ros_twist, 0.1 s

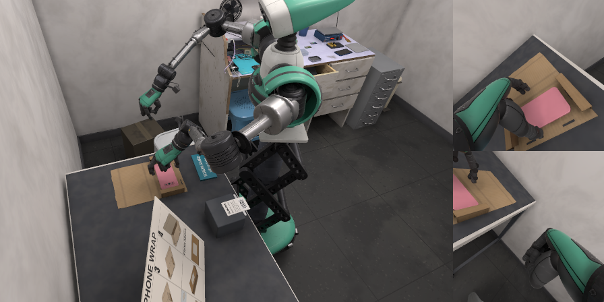R 528 -112 92, 0 0 -100, 78 62 0, 0, tips 21 44 80, 17 47 124, 6 43 75, -10 41 66, -22 38 59. L 435 163 52, 0 -2 -100, -93 -36 1, 87, tips 15 3 124, 24 -98 125, 7 -98 125, -10 -40 59, -21 -39 54. Base. Camera 290 1024 995, -8 -72 -69, -100 3 9

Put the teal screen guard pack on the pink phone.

right_twist: {linear: {x: 0.000, y: 0.000, z: 0.000}, angular: {x: 0.00, y: 0.00, z: 0.00}}
right_gripper: {position: 0.000}
right_thumb: {thumb_x: 0.000, thumb_y: 0.000, thumb_z: 0.000}
right_index: {index_x: 0.000, index_y: 0.000, index_z: 0.000}
right_middle: {middle_x: 0.000, middle_y: 0.000, middle_z: 0.000}
right_ring: {ring_x: 0.000, ring_y: 0.000, ring_z: 0.000}
right_little: {little_x: 0.000, little_y: 0.000, little_z: 0.000}
left_twist: {linear: {x: -0.003, y: -0.001, z: 0.032}, angular: {x: 0.00, y: 0.00, z: 0.00}}
left_gripper: {position: 0.088}
left_thumb: {thumb_x: 0.000, thumb_y: 0.000, thumb_z: 0.000}
left_index: {index_x: 0.000, index_y: 0.000, index_z: 0.000}
left_middle: {middle_x: 0.000, middle_y: 0.000, middle_z: 0.000}
left_ring: {ring_x: 0.000, ring_y: 0.000, ring_z: 0.010}
left_little: {little_x: 0.000, little_y: 0.000, little_z: 0.000}
cmd_vel: {linear: {x: 0.000, y: 0.000}, angular: {z: 0.00}}
